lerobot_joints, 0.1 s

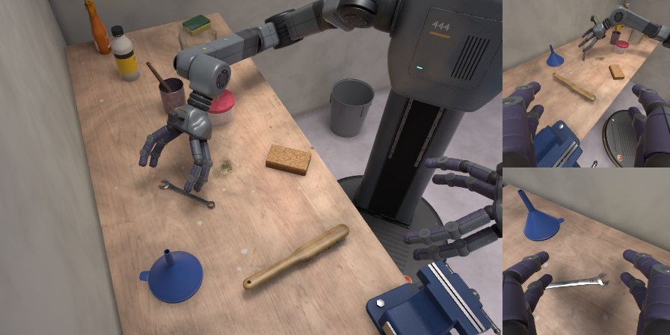R joints -36 42 46 119 -123 58 -92, 550 -535 961, 73 -10 -67, -13 -99 1, 126, tips 22 -73 176, 22 72 176, -22 72 176, -22 -73 176. L joints 35 38 -19 108 -82 89 -135, 532 36 1145, -1 -82 -58, -100 0 2, 151, tips 22 88 176, 22 -88 176, -22 -88 176, -22 88 176. Torso joints 643. Camera 1034 -62 1747, -57 -29 -77, -44 90 -2
{"right_j1.pos": -35.9, "right_j2.pos": 41.8, "right_j3.pos": 46.1, "right_j4.pos": 118.8, "right_j5.pos": -122.8, "right_j6.pos": 58.4, "right_j7.pos": -92.1, "right_grip.pos": 83, "right_thumb_x.pos": 22.1, "right_thumb_y.pos": -72.7, "right_thumb_z.pos": 176.2, "right_index_x.pos": 22.1, "right_index_y.pos": 72.3, "right_index_z.pos": 175.7, "right_middle_x.pos": -22.1, "right_middle_y.pos": 72.4, "right_middle_z.pos": 176.4, "right_ring_x.pos": -22.1, "right_ring_y.pos": -73.0, "right_ring_z.pos": 175.7, "left_j1.pos": 35.0, "left_j2.pos": 38.5, "left_j3.pos": -18.8, "left_j4.pos": 107.5, "left_j5.pos": -81.8, "left_j6.pos": 88.6, "left_j7.pos": -134.6, "left_grip.pos": 100, "left_thumb_x.pos": 22.1, "left_thumb_y.pos": 87.6, "left_thumb_z.pos": 175.9, "left_index_x.pos": 22.1, "left_index_y.pos": -87.7, "left_index_z.pos": 175.8, "left_middle_x.pos": -22.1, "left_middle_y.pos": -87.7, "left_middle_z.pos": 175.8, "left_ring_x.pos": -22.1, "left_ring_y.pos": 87.7, "left_ring_z.pos": 175.8, "t1.pos": 643.1}

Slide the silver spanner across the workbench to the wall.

{"right_j1.pos": -35.4, "right_j2.pos": 43.3, "right_j3.pos": 44.6, "right_j4.pos": 118.6, "right_j5.pos": -118.6, "right_j6.pos": 58.9, "right_j7.pos": -95.0, "right_grip.pos": 83, "right_thumb_x.pos": 22.1, "right_thumb_y.pos": -72.7, "right_thumb_z.pos": 176.2, "right_index_x.pos": 22.1, "right_index_y.pos": 72.6, "right_index_z.pos": 175.7, "right_middle_x.pos": -22.1, "right_middle_y.pos": 72.7, "right_middle_z.pos": 176.1, "right_ring_x.pos": -22.1, "right_ring_y.pos": -72.7, "right_ring_z.pos": 175.7, "left_j1.pos": 35.0, "left_j2.pos": 38.5, "left_j3.pos": -18.8, "left_j4.pos": 107.6, "left_j5.pos": -81.8, "left_j6.pos": 88.6, "left_j7.pos": -134.6, "left_grip.pos": 100, "left_thumb_x.pos": 22.1, "left_thumb_y.pos": 87.6, "left_thumb_z.pos": 175.9, "left_index_x.pos": 22.1, "left_index_y.pos": -87.7, "left_index_z.pos": 175.8, "left_middle_x.pos": -22.1, "left_middle_y.pos": -87.7, "left_middle_z.pos": 175.8, "left_ring_x.pos": -22.1, "left_ring_y.pos": 87.7, "left_ring_z.pos": 175.8, "t1.pos": 643.1}
